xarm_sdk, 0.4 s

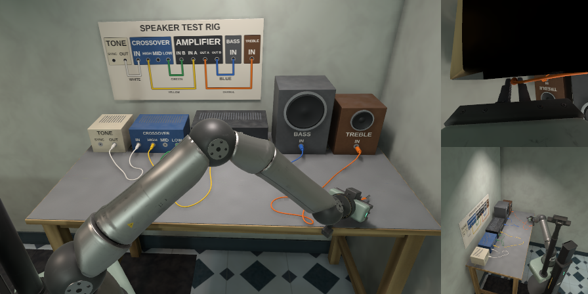R 804 -181 820, 92 6 -38, -6 100 0, 14. Base. Camera 45 -519 1431, 50 71 -49, 81 -59 -3
arm.set_servo_cartesian([803.9, -181.4, 819.5, -179.9, 67.4, -176.3])
arm.set_gripper_position(105)
base.move(0.0, 0.0, 0.0)

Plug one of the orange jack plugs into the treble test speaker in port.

arm.set_servo_cartesian([821.8, -161.4, 856.4, -179.9, 67.4, -176.0])
arm.set_gripper_position(0)
